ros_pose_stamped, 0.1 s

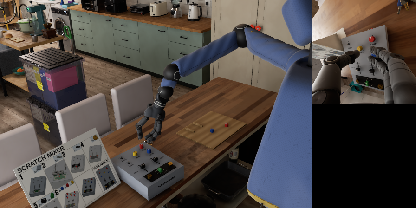R 804 32 168, 23 40 -89, -35 -81 -46, 22, tips 0 -23 177, 15 22 178, -15 22 178. Base. Camera -264 1044 1087, 62 -64 -45, -74 -68 -5
pose: {position: {x: 0.8036, y: 0.0315, z: 0.1680}, orientation: {x: -0.950, y: 0.203, z: -0.071, w: 0.227}}
gripper: {position: 0.0223}
thumb: {thumb_x: 0.0000, thumb_y: -0.0231, thumb_z: 0.1768}
index: {index_x: 0.0152, index_y: 0.0218, index_z: 0.1778}
middle: {middle_x: -0.0152, middle_y: 0.0217, middle_z: 0.1783}
base: {forward: 0.0000, left: 0.0000, turn_left: 0.000}

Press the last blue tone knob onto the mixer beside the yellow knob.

pose: {position: {x: 0.7963, y: -0.0051, z: 0.1667}, orientation: {x: -0.925, y: 0.221, z: -0.093, w: 0.295}}
gripper: {position: 0.0222}
thumb: {thumb_x: 0.0000, thumb_y: -0.0231, thumb_z: 0.1769}
index: {index_x: 0.0152, index_y: 0.0225, index_z: 0.1779}
middle: {middle_x: -0.0152, middle_y: 0.0220, middle_z: 0.1790}
base: {forward: -0.0001, left: -0.0001, turn_left: 0.000}
